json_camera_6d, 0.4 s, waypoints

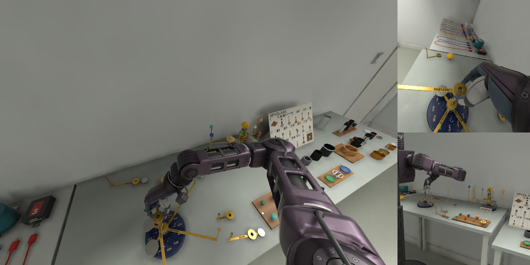R -128 257 420, -2 96 29, -100 -3 4, 17, tips 12 18 104, 12 57 105, 5 38 52, -8 35 47, -18 35 43. Base. Camera 635, 0 -78 -63
{"arm": {"position": [-0.128, 0.257, 0.420], "rotation": [-0.049, 0.293, -0.955, -0.999, -0.034, 0.041], "gripper": 0.017, "thumb": [0.012, 0.018, 0.104], "index": [0.012, 0.057, 0.105], "middle": [0.005, 0.038, 0.052], "ring": [-0.008, 0.035, 0.047], "little": [-0.018, 0.035, 0.043]}, "base": [0.000, 0.000, 0.000]}

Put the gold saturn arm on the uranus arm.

{"arm": {"position": [-0.128, 0.299, 0.454], "rotation": [-0.050, 0.293, -0.955, -0.999, -0.034, 0.042], "gripper": 0.001, "thumb": [0.014, 0.035, 0.100], "index": [0.015, 0.042, 0.101], "middle": [0.005, 0.038, 0.052], "ring": [-0.009, 0.035, 0.048], "little": [-0.018, 0.035, 0.043]}, "base": [0.000, 0.000, 0.000]}
